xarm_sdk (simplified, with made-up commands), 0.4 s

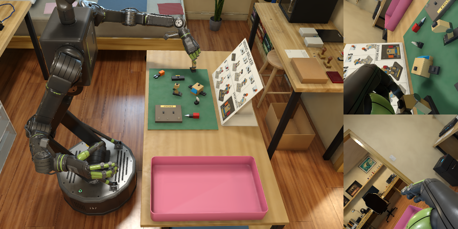R 219 -538 1098, 87 49 4, 49 -87 10, 96, tips 15 -12 123, 21 106 124, 4 106 125, -13 107 122, -28 104 102. L 609 251 927, 41 -4 -91, -19 97 -13, 10, tips 15 -29 124, 15 -63 124, 6 -45 63, -10 -42 56, -22 -42 51. Base. Camera 383 -1183 1963, 6 69 -72, 100 -4 4
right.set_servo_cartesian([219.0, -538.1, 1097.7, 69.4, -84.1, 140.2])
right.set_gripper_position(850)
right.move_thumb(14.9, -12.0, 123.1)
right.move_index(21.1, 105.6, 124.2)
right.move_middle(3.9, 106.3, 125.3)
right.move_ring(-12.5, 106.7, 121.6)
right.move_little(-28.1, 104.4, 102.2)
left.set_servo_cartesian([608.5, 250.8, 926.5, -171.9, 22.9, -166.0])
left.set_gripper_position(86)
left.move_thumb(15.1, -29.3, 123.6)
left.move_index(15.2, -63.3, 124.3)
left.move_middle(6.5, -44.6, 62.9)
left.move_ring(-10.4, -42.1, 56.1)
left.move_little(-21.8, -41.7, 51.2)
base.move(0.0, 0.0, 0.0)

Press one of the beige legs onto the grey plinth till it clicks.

right.set_servo_cartesian([218.7, -538.1, 1097.7, 69.2, -84.0, 140.4])
left.set_servo_cartesian([577.5, 194.6, 983.1, -171.6, 22.4, -167.9])
left.set_gripper_position(0)
left.move_thumb(18.5, -57.9, 112.2)
left.move_index(20.2, -36.4, 112.1)
left.move_middle(6.5, -44.6, 62.8)
left.move_ring(-10.2, -42.0, 56.1)
left.move_little(-21.2, -41.0, 51.8)
